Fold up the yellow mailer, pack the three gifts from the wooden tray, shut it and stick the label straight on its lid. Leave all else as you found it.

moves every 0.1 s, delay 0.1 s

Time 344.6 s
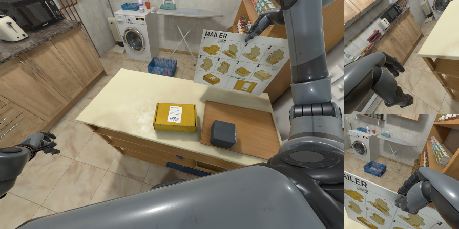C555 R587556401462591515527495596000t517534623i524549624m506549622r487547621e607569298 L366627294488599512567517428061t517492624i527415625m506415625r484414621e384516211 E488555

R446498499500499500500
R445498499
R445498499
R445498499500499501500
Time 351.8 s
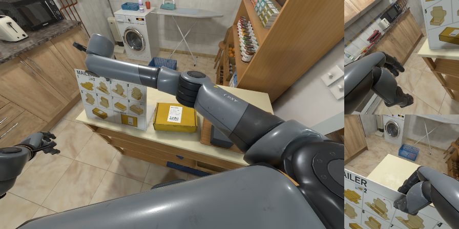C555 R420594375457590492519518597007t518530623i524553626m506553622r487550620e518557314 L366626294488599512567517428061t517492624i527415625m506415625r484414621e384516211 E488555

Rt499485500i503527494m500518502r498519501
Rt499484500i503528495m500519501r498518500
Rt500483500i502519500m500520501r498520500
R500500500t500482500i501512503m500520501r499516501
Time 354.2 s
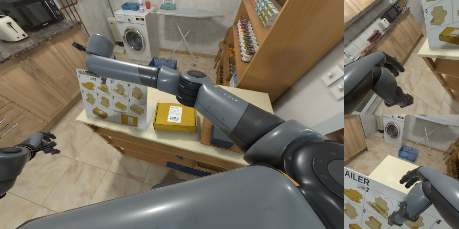C555 R420592376458590494519515597081t517498624i528596625m506595625r483595621e518556314 L366627294488599512567517428061t517492624i527415625m506415625r484414621e384516211 E488555

R502476500505500499500
R501474498505500499500
R507475494505499499500
R516478489504497499500
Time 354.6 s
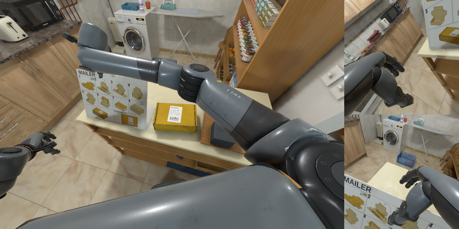C555 R420582376459591501519508598081t517498624i528596625m506595625r483595621e519552316 L366627294488599512567517428061t517492624i527415625m506415625r484414621e384516211 E488555

R527483483502495499500
R537489477501494500500e545510515
R543492473500493500500e552512512
R544493471499493499500e549510508
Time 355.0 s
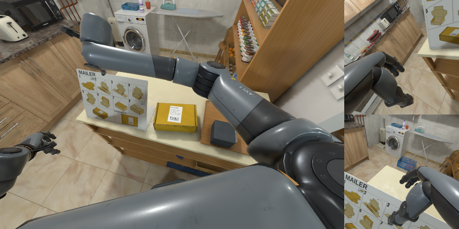C555 R431574369459591503514503599081t517498624i528596625m506595625r483595621e534554322 L366627294489599512567517428061t517492624i527415625m506415625r484414621e384516211 E488555

R544495474500492498500e548509504
R545496481501491497500e547506501
R547498491501491494500
R549500500502491492500
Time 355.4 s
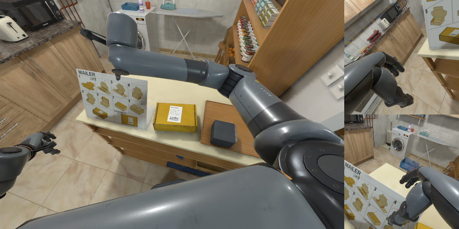C555 R451571358461592500502501600081t517498624i528596625m506595625r483595621e555558324 L366626294489599512567517428061t517492624i527415625m506415625r484414621e384516211 E488555

R550502505503490491500
R551503508504490490500
R550502508504490490500e543492488
R550502508504490490500
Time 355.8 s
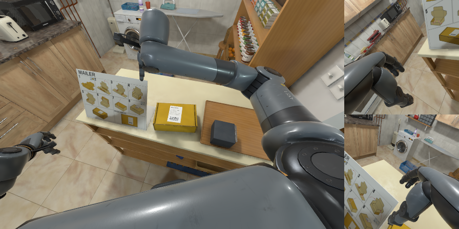C555 R473572360472596500488496599081t517498624i528596625m506595625r483595621e575558321 L366627294489599512567517427061t517492624i527415625m506415625r484414621e384516211 E488555

R550501508504491490500
R551501508505491490500
R550502508505490490500
R550502508504490490500
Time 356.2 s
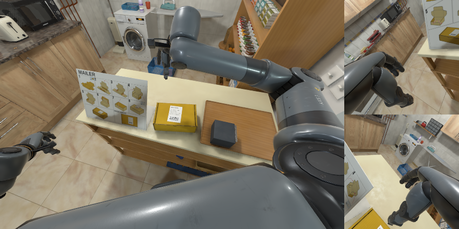C555 R496572364487599504473492596081t517498624i528596625m506595625r483595621e593554314 L366626294489599512567517428061t517492624i527415625m506415625r484414621e384516211 E488555

R538501506503493492500e527487479
R518501503
hold
hold
